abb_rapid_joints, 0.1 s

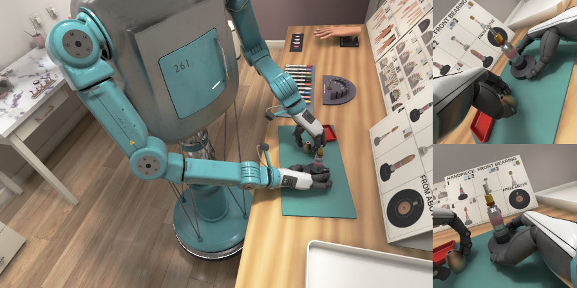R joints 25 4 -60 59 38 1 49, 439 127 21, 1 86 -51, 99 4 10, 67, tips 17 14 125, 22 91 128, 5 101 126. L joints -3 24 -28 116 -7 -70 45, 377 199 35, 0 0 -100, -99 -13 0, 28, tips 15 -22 125, 24 -64 125, 6 -66 125. Torso joints 402. Base. Camera 663 -383 719, -56 42 -71, 70 70 -14
T_ROB_R: MoveAbsJ [24.8,3.8,-60.1,59.3,38.4,0.9,49.0], vmax, fine, tool0;
T_ROB_R: g_MoveTo 67.4;
T_ROB_R: Set_thumb [16.6,14.0,124.8];
T_ROB_R: Set_index [22.2,91.3,127.7];
T_ROB_R: Set_middle [5.3,101.4,125.6];
T_ROB_L: MoveAbsJ [-3.2,23.9,-27.5,115.7,-7.4,-70.0,44.5], vmax, fine, tool0;
T_ROB_L: g_MoveTo 27.8;
T_ROB_L: Set_thumb [14.8,-22.3,124.7];
T_ROB_L: Set_index [24.0,-64.1,125.2];
T_ROB_L: Set_middle [6.1,-66.0,125.3];
Set_torso [402.2];
Set_base [0.0,0.0,0.0];

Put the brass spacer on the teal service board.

T_ROB_R: MoveAbsJ [24.9,3.8,-60.0,59.4,38.6,0.2,49.3], vmax, fine, tool0;
T_ROB_R: g_MoveTo 52.5;
T_ROB_R: Set_thumb [19.9,43.5,118.0];
T_ROB_R: Set_index [18.0,82.0,127.8];
T_ROB_R: Set_middle [7.4,79.0,125.3];
T_ROB_L: MoveAbsJ [-2.4,24.4,-27.1,120.2,-6.3,-74.5,43.1], vmax, fine, tool0;
T_ROB_L: g_MoveTo 32.6;
T_ROB_L: Set_thumb [14.8,-23.3,124.7];
T_ROB_L: Set_index [24.0,-70.2,125.3];
T_ROB_L: Set_middle [6.1,-70.2,125.4];
